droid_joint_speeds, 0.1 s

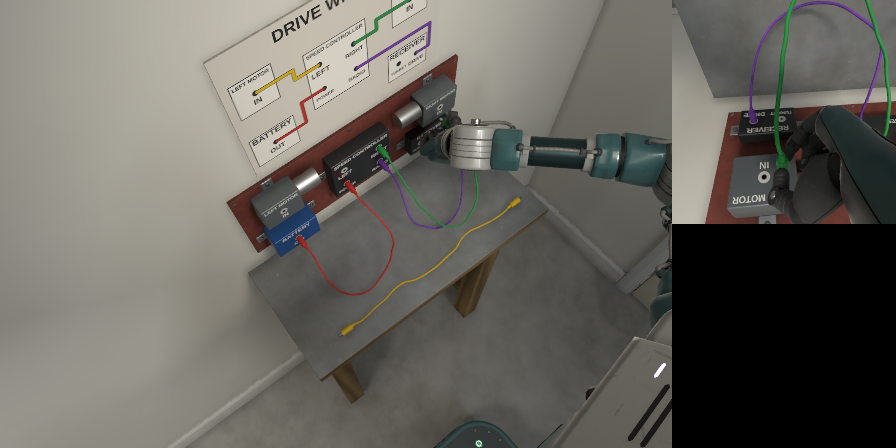R joints 68 62 -79 101 38 -65 -83, 634 -359 239, 78 -58 -23, 1 38 -93, 2, tips 18 34 107, 18 57 109, 7 45 65, -10 42 57, -22 41 52. Torso joints 867. Base. Camera 180 146 1112, 42 -19 -89, -60 -79 -12

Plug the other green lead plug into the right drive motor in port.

[-0.02, 0.01, 0.00, -0.19, 0.05, 0.17, -0.13, 0.99, 0.000, 0.000, 0.000, 0.000, 0.000, 0.000, 0.000, 0.000, 0.000, 0.000, 0.000, 0.000, 0.000, 0.000, 0.000, 0.000, 0.000, 0.000, 0.00]
